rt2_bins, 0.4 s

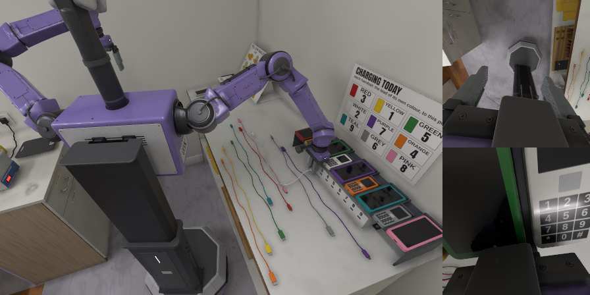R 163 -696 49, 0 0 -100, -95 -32 0, 15. L 387 173 488, 0 0 -100, 0 -100 0, 94. Base. Camera -519 -354 828, 73 7 -67, 2 -100 -9

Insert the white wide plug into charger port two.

0 127 129 132 128 128 128 174 128 128 128 128 128 128 0 128 128 128
